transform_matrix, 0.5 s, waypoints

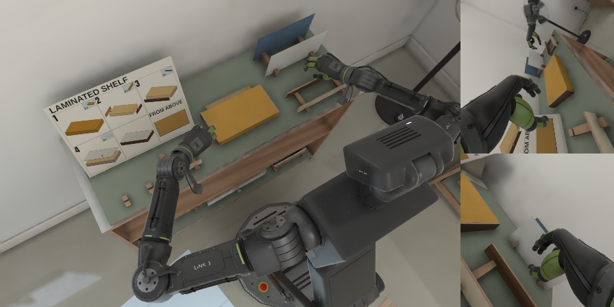R 513 -293 133, 51 5 -86, 77 42 48, 31, tips 15 24 124, 23 70 125, 6 70 126, -10 40 66, -21 39 60. L 456 217 168, 53 -18 -83, -9 96 -27, 54, tips 15 -13 124, 24 -81 125, 6 -81 125, -10 -40 66, -21 -39 60. Base. Camera 24 417 1222, 30 -23 -93, -50 -86 5
right matrix: -0.383 0.770 0.510 0.513 0.906 0.420 0.048 -0.293 -0.177 0.480 -0.859 0.133; gripper: 0.031; thumb: 0.015 0.024 0.124; index: 0.023 0.070 0.125; middle: 0.006 0.070 0.126; ring: -0.010 0.040 0.066; little: -0.021 0.039 0.060
left matrix: -0.846 -0.086 0.526 0.456 -0.211 0.960 -0.182 0.217 -0.489 -0.265 -0.831 0.168; gripper: 0.054; thumb: 0.015 -0.013 0.124; index: 0.024 -0.081 0.125; middle: 0.006 -0.081 0.125; ring: -0.010 -0.040 0.066; little: -0.021 -0.039 0.060
base: 0.000 0.000 0.000

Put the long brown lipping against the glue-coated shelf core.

right matrix: -0.150 0.983 0.107 0.510 0.959 0.118 0.259 -0.435 0.242 0.141 -0.960 0.143; middle: 0.006 0.070 0.125; ring: -0.010 0.040 0.065
left matrix: -0.846 -0.086 0.526 0.456 -0.211 0.960 -0.183 0.217 -0.490 -0.266 -0.830 0.168; index: 0.024 -0.082 0.125; ring: -0.010 -0.040 0.067
